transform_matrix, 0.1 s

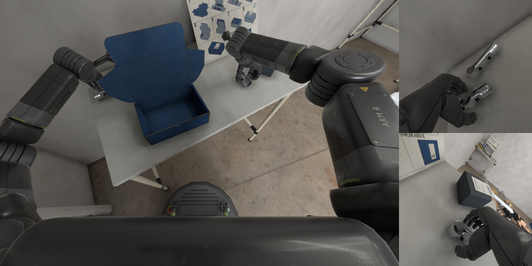R 675 -219 23, 0 0 -100, 47 -88 0, 56, tips 15 12 125, 21 82 126, 4 82 125, -13 83 122, -28 85 109. L 593 429 24, 0 0 -100, -80 -60 0, 56, tips 15 -11 125, 21 -82 126, 4 -82 126, -12 -83 121, -28 -84 110. Base. Head 0 55. Camera 132 1 484, 45 0 -89, 0 -100 0
right matrix: 0.883 0.469 0.003 0.675 0.469 -0.883 0.001 -0.219 0.003 0.000 -1.000 0.023; gripper: 0.056; thumb: 0.015 0.012 0.125; index: 0.021 0.082 0.126; middle: 0.004 0.082 0.125; ring: -0.013 0.083 0.122; little: -0.028 0.085 0.109
left matrix: 0.601 -0.799 -0.001 0.593 -0.799 -0.601 0.002 0.429 -0.002 -0.001 -1.000 0.024; gripper: 0.056; thumb: 0.015 -0.011 0.125; index: 0.021 -0.082 0.126; middle: 0.004 -0.082 0.126; ring: -0.012 -0.083 0.121; little: -0.028 -0.084 0.110
base: 0.000 0.000 0.000
head: -0.001 0.959

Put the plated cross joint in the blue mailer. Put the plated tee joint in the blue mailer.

right matrix: 0.883 0.469 0.002 0.675 0.469 -0.883 0.001 -0.220 0.003 0.000 -1.000 0.024; index: 0.021 0.083 0.126; little: -0.028 0.086 0.109
left matrix: 0.601 -0.799 -0.001 0.593 -0.799 -0.601 0.002 0.428 -0.002 0.000 -1.000 0.025; thumb: 0.015 -0.010 0.125; middle: 0.004 -0.083 0.126; ring: -0.012 -0.084 0.121
